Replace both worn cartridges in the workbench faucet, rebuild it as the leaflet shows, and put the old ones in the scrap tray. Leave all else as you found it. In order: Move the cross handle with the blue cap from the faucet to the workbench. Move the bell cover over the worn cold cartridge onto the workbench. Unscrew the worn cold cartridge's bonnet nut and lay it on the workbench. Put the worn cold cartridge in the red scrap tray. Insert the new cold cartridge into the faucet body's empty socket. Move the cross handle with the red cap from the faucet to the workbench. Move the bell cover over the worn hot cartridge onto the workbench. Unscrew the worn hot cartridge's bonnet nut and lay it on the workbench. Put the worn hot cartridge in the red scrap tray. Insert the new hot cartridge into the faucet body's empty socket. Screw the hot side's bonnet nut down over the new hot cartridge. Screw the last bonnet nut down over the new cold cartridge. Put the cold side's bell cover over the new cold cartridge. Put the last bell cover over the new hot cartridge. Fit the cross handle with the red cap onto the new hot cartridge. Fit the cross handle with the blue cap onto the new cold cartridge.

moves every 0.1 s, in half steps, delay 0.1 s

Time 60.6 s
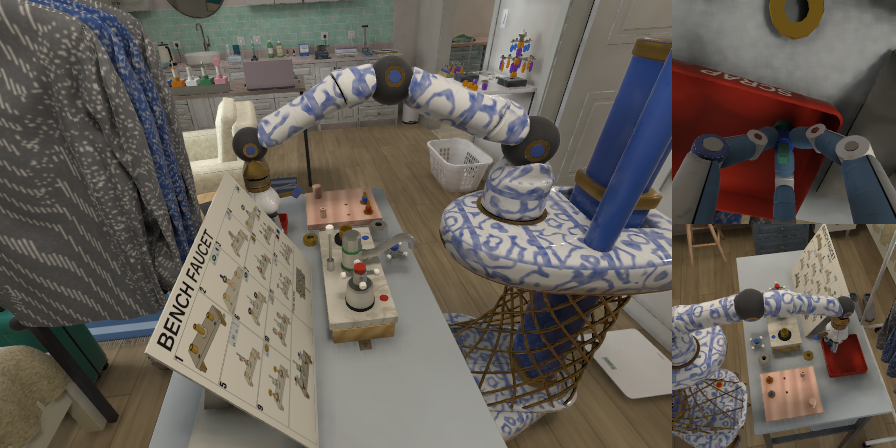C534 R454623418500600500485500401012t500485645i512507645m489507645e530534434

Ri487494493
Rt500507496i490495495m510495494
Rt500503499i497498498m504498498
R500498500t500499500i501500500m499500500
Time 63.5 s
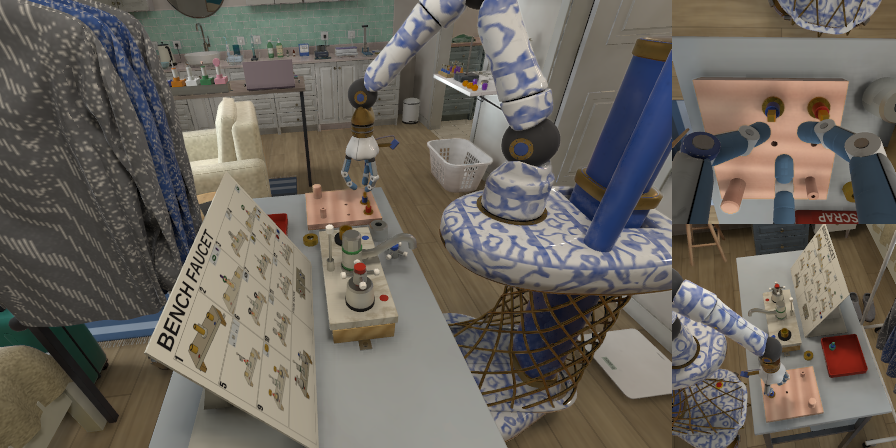C534 R518610465499600500461499408029t500477646i520511646m481511646e577493451

hold
hold
hold
hold
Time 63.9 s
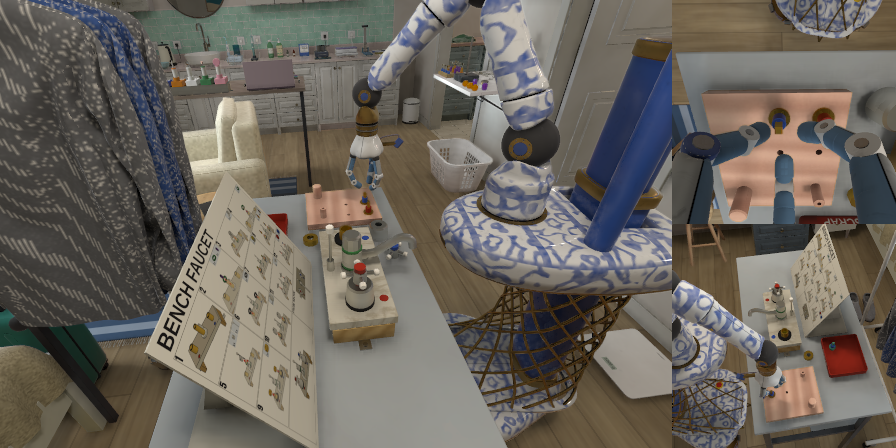C534 R520610467500600500459500409029t500477646i520511646m481511646e578492451

hold
R499502502
hold
R500500500
hold
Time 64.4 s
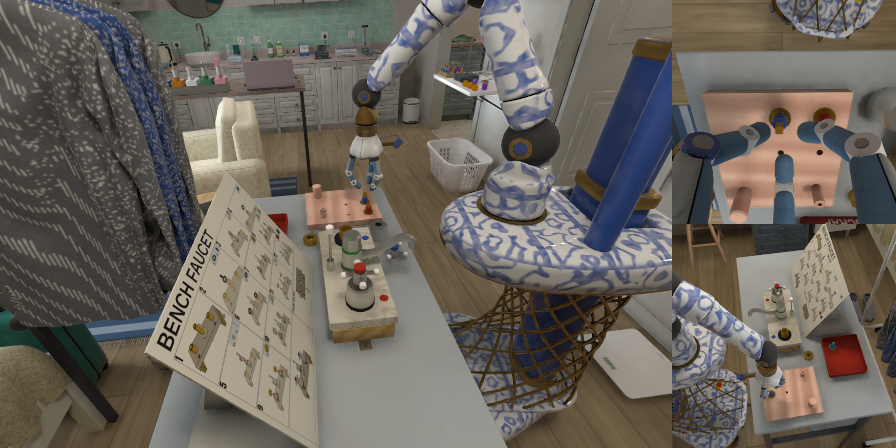C534 R520610467500600500459500409029t500477646i520511646m481511646e578493451

hold
R495504504
R491510509
R493526507
R499540502
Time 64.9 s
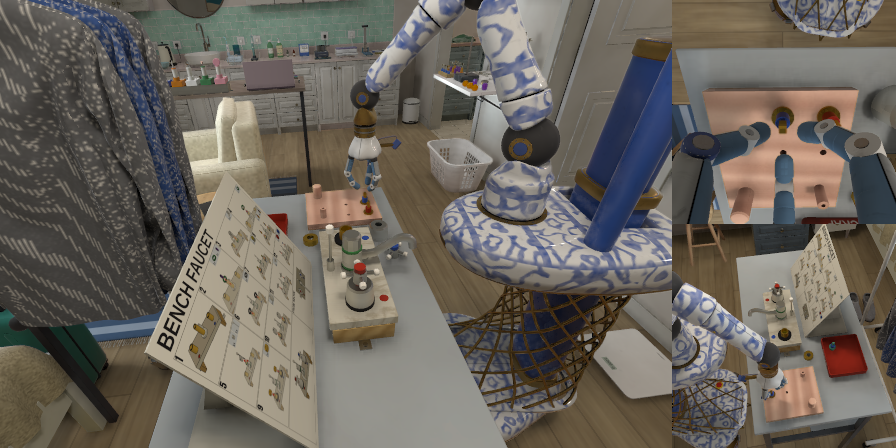C534 R518612468500600500459500409029t500477646i520511646m481511646e577493452

R500540500
R500532500
R500524500
R500518500t500502500i498499500m501499500
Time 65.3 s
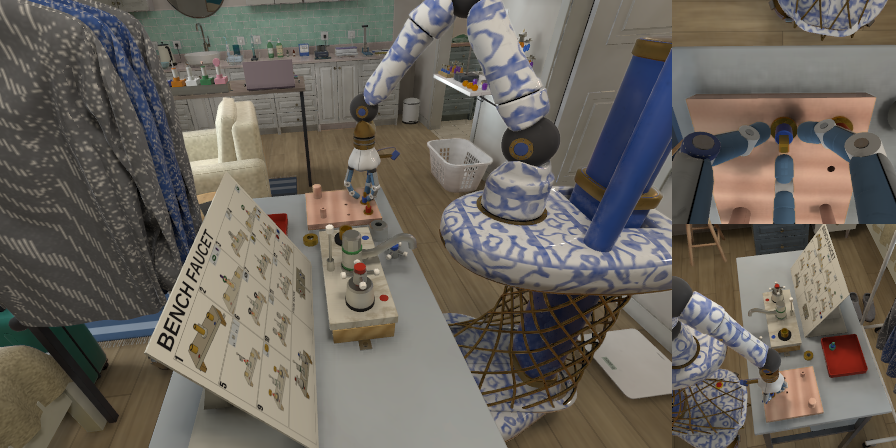C534 R518620468501600500459500409029t500477646i520511646m481511646e572497455

R501512498t500508500i493496500m506496500
Rt500502500i499500500m501499500
R500500500t500506498i493496497m508496497
Rt500503500i497499500m503499500
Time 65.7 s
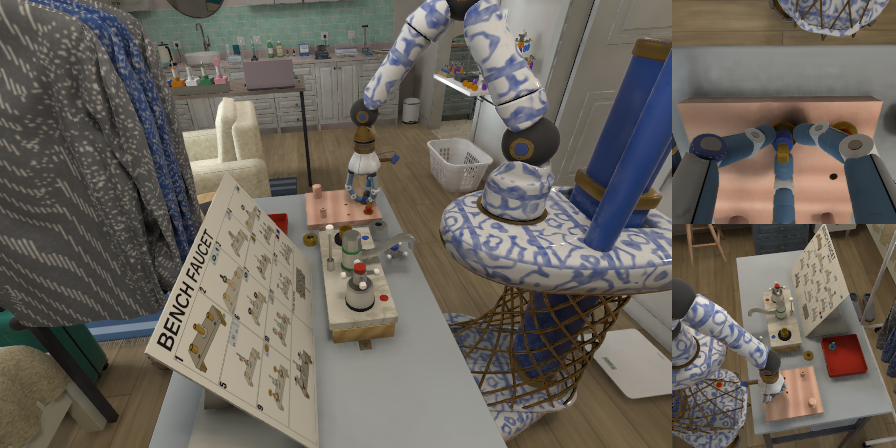C534 R518623468501600500459500409021t500482646i516509646m484509646e570498456

Rm503499501
Rt500499501i501501501m499500501
Rt500505497i493496496m507496496
Rt500510494i487492491m514492491
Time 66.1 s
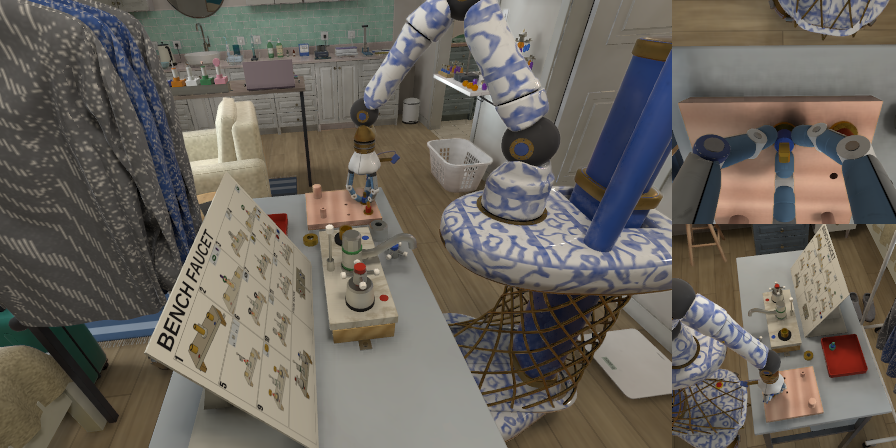C534 R518623468500600500459500409016t500484647i514509646m486508646e570498456

Rt500513493i484490490m516491490
R500490500t500511494i486491491
R500476500i486492492m514491491
R500460500
